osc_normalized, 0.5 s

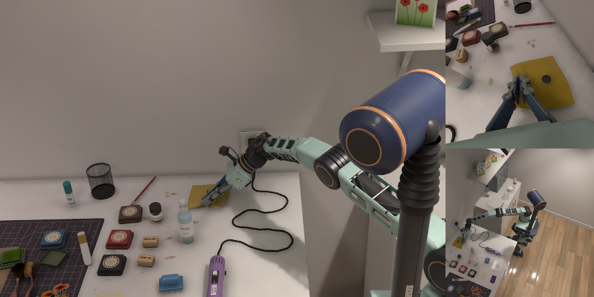R 587 601 26, 1 71 -70, 100 0 0, 3. Camera -902 377 1176, 84 9 -54, 6 -100 -8

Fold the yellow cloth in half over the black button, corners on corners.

[0.139, -0.005, 0.256, 0.002, -0.200, -0.085, 1.00]
